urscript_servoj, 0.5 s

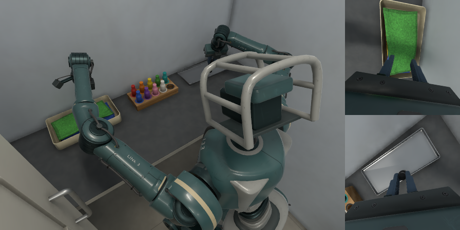R joints 109 77 -92 99 -102 94 -124, 472 -474 101, 31 -22 -93, -58 -81 0, 18. L joints 114 14 -106 44 -80 91 95, 647 189 154, 23 14 -96, 91 -39 16, 44. Torso joints 245. Base. Camera -73 391 781, 47 -47 -75, -72 -69 -2
servoj([1.9102, 1.3355, -1.6089, 1.7340, -1.7746, 1.6371, -2.1598]) # right
rq_move(214) # right
servoj([1.9839, 0.2442, -1.8576, 0.7720, -1.4036, 1.5954, 1.6664]) # left
rq_move(153) # left
set_torso([0.245])
set_base([0.000, 0.000, 0.0000])

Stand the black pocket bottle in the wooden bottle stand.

servoj([1.9905, 1.2150, -1.6129, 1.7275, -1.7164, 1.7125, -2.0886]) # right
rq_move(227) # right
